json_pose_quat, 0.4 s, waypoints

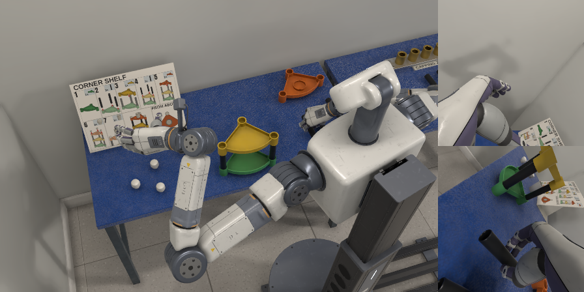R 438 -199 66, 32 -7 -94, 30 95 3, 19, tips 15 29 124, 23 63 125, 5 63 125, -10 40 61, -21 40 55. L 394 500 617, 89 -9 -45, -11 -99 -3, 96, tips 15 12 123, 21 -106 124, 4 -106 125, -13 -107 122, -28 -104 102. Base. Camera -434 703 1632, 51 -28 -81, -52 -86 -3
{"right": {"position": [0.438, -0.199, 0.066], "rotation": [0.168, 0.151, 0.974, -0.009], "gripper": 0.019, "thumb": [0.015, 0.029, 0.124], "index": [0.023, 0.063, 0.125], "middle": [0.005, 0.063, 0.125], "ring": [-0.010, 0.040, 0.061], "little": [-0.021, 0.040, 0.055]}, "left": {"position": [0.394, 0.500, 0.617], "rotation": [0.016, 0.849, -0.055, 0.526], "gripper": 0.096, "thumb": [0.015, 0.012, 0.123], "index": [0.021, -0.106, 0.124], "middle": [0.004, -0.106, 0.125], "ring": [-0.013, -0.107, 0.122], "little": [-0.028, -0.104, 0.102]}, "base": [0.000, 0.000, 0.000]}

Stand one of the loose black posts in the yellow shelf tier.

{"right": {"position": [0.439, -0.130, 0.147], "rotation": [0.055, 0.236, 0.968, 0.062], "gripper": 0.004, "thumb": [0.017, 0.051, 0.118], "index": [0.022, 0.051, 0.121], "middle": [0.005, 0.053, 0.121], "ring": [-0.009, 0.041, 0.057], "little": [-0.021, 0.040, 0.052]}, "left": {"position": [0.395, 0.500, 0.617]}, "base": [0.000, -0.001, 0.000]}
